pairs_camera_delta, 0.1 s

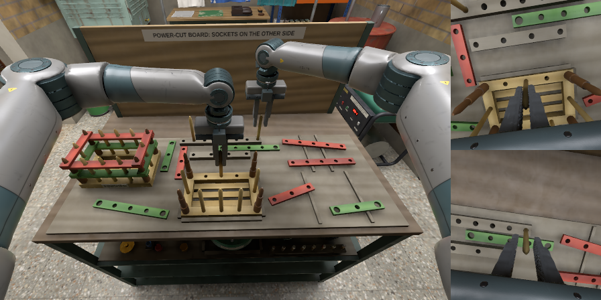R 136 -107 760, 1 69 73, 100 -2 0, 30. L -15 36 630, 1 68 73, 100 -2 1, 11. Base. Camera 603, -1 -68 -73

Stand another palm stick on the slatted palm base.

R: position x=+0 y=+10 z=+10 rotation rx=+0.1 ry=+0.0 rz=+0.0 | L: position x=+0 y=+6 z=+7 rotation rx=+0.2 ry=+0.1 rz=+0.0 grip=-11 | base forward=+0 left=+0 turn_left=+0.0
